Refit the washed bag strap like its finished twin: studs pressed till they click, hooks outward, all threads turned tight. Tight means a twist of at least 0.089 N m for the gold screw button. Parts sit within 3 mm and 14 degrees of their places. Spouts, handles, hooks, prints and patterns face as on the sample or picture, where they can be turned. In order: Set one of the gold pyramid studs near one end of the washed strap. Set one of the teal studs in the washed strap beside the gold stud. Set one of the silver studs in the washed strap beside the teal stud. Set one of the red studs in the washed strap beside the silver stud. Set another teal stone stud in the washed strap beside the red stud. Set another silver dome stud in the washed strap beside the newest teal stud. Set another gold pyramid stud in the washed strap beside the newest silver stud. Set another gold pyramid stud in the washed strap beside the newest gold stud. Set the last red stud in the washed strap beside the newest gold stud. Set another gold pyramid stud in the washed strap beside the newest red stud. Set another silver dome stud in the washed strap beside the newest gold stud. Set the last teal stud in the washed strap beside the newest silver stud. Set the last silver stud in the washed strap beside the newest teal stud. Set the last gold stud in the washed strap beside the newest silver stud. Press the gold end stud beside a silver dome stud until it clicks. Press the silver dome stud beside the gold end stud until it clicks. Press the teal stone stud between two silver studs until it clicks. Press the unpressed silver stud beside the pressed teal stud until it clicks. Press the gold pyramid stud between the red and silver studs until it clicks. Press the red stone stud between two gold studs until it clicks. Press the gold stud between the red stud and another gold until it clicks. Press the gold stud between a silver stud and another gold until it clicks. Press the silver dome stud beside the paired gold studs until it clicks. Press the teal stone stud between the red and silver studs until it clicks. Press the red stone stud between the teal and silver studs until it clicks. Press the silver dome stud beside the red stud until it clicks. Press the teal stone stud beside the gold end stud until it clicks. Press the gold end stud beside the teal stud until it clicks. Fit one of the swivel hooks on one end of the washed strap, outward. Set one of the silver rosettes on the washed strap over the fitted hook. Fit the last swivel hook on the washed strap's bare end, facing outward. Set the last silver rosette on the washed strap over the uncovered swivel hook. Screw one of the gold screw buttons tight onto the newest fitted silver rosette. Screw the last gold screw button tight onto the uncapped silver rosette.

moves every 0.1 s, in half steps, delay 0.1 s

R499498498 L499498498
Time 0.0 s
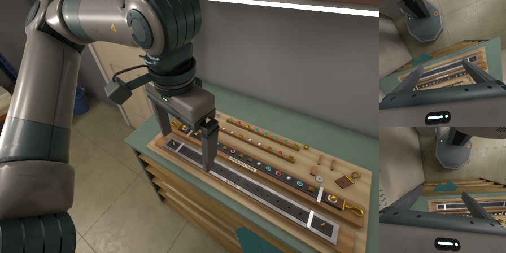C548 R552589241500600500431500572128e623543201 L497585311500600500431500572128e429532359

B501503502
B504512507
B507524514
B511536521
B514546527
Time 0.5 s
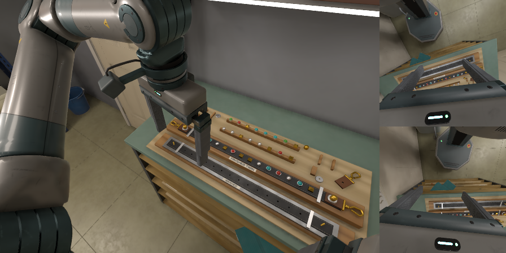C548 R547589251499600500428499570128e619543215 L490584319500600500429500570128e419533365

B516555531
B517560534
R497498495 L497498495 B517563537
B518563538
B517562536
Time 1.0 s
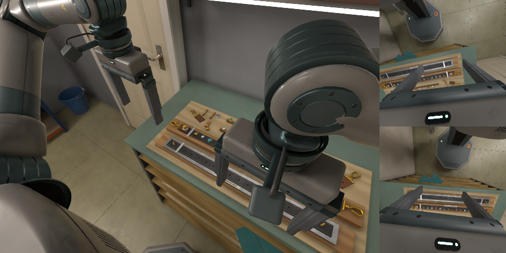C548 R526589286500600500421500561128e604543252 L462585347500600500421500561128e391532382

B516558534
B514551530
B513542525
B510532519
B506521513
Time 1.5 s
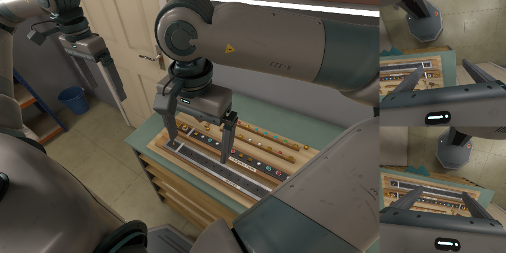C548 R501589318500600499414501552128e581543297 L430585371501600499414501552128e352532399

hold
hold
hold
hold
hold
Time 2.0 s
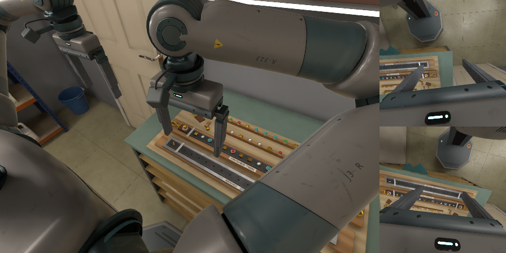C548 R500589319500600500414500551128e579543300 L429584372500600500414500551128e350532400

hold
hold
hold
hold
hold
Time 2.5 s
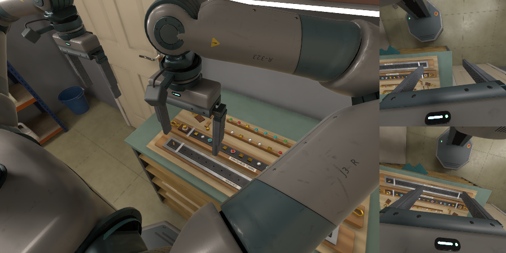C548 R499589320500600500414500551128e579543301 L428585373500600500414500551128e349532400

L501498497
hold
hold
R501512497500500500460e504498491 L469498523
R503530498500500500460e509496483 L438498549
R507554500500502500460e516518484 L411498569
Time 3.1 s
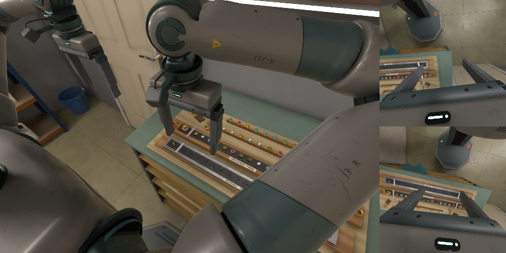C548 R500590320500600500414500551098e579543301 L426584374500600500414500551128e348533400

R514574503500502500460e520544486 L402498577
R529594510500502500460e529576483 L400500578
R550608517500502500477 L406500577
R570608524 L415500569
R582604528 L426498560
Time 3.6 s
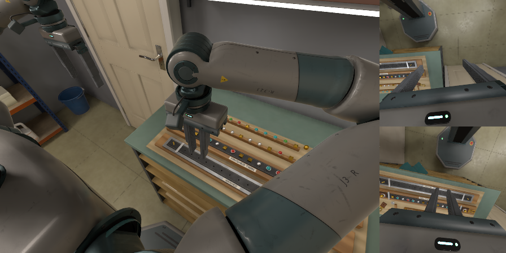C548 R505607322500600499415500552025e583552297 L406585390501600499414501551128e328544393

R594594533502502499500 L440498547
R602586535e538578419 L450498537
R610576539e535564414 L469498523
R616568543502502499500e528552418
R620560545e521540427 L496498500
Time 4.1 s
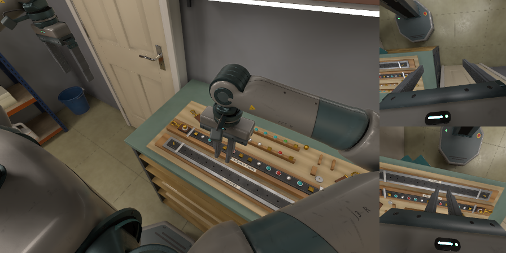C548 R526627331499600499415500553025e593572279 L396585399501600499414501551128e319552388

R623554546502502499500 L499496498
R624548545
R625544546503502498500
R626538548
R627536550
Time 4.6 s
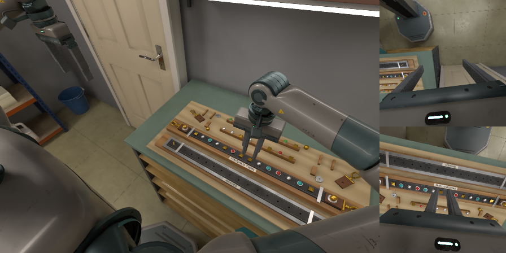C548 R551637340499600499416500554025e595578268 L395585399500600500414500551128e318551387

R627532550501502497500
R627530550
R627526550502504499500
R628524551
R626520551
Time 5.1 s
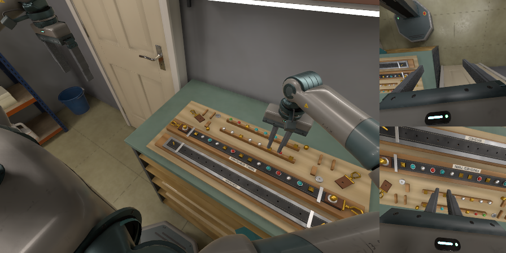C548 R577644351499600499417500555025e595581268 L395584399500600500414500551128e318551387

R620518549503502498500
R607518543
R590520537
R563522528502502496500
R541520518
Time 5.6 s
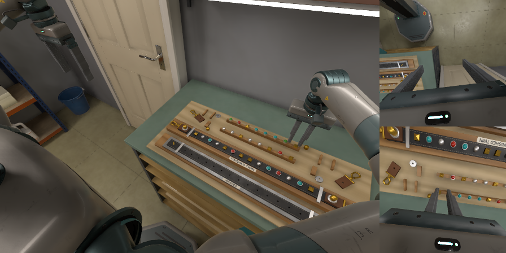C548 R598649359499600499417500556025e594582274 L396584399500600500414500551128e318551387

R521516511
R508510505502502499500
hold
R500502500
R500498500500500500500
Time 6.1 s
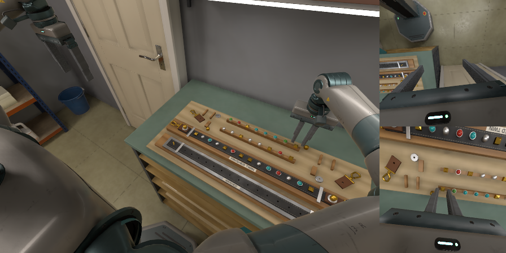C548 R600652360500600500418500557025e593583275 L395584399500600500414500551128e318551387

R499498498
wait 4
R501496497 L500498496
R500496496
L500496496
hold
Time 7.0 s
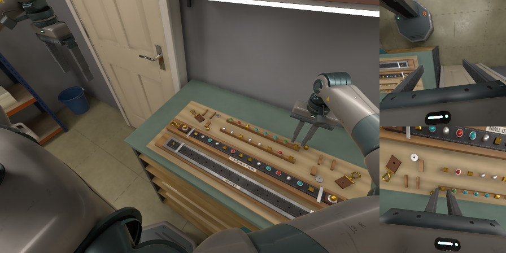C548 R600652360500600500418500557025e593583275 L395584399500600500414500551128e318551387

hold
hold
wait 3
R498512497
R498524497
R497530495
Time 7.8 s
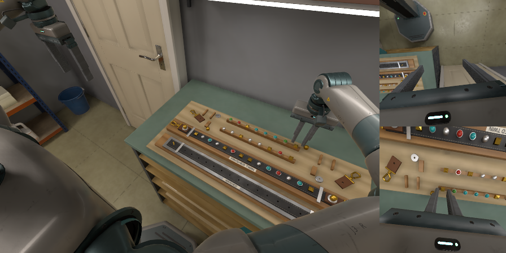C548 R600652360500600500418500557025e593583275 L395584399500600500414500551128e318551387

R498526497
R499518498
R499512498
hold
hold
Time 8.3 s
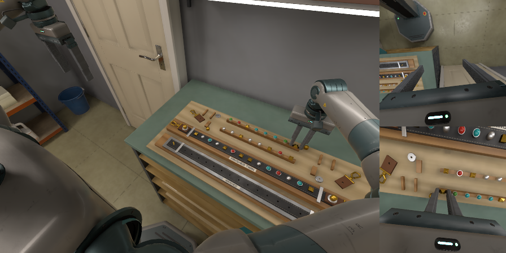C548 R600657360500600500418500557025e593586275 L396584399500600500414500551128e318551387

hold
R499498498500500500475
hold
hold
hold
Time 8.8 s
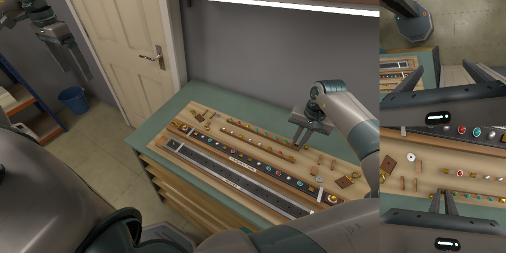C548 R600658360500600500418500557013e593586275 L395584399500600500414500551128e318551387

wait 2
R499490498
R498478497
R499460494
R495446484
R487442459
R478444427
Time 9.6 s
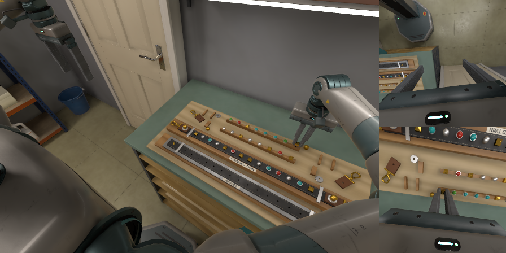C548 R600652359500600500418500557013e593584274 L395584399500600500414500551128e318551387

R466462397
R459478373e519484379 L500498496
R455492362e514486371
R453498358
R453500358
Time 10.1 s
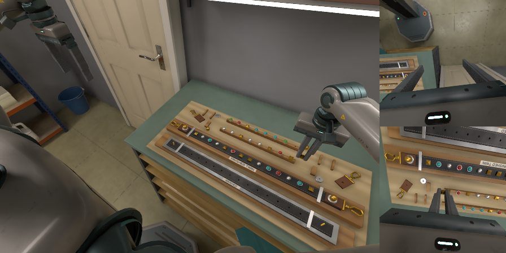C548 R592645334501600501418501557013e597579249 L396584399500600500414500551128e318551387

R453500358
R454500360
R455500366
R459500380
R465500398
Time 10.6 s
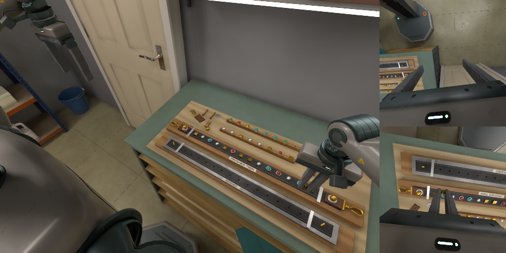C548 R584646307501600500418500557013e595577223 L396584399500600500414500551128e319551388

R473500423
R481502444
R488504465
R493504481
hold
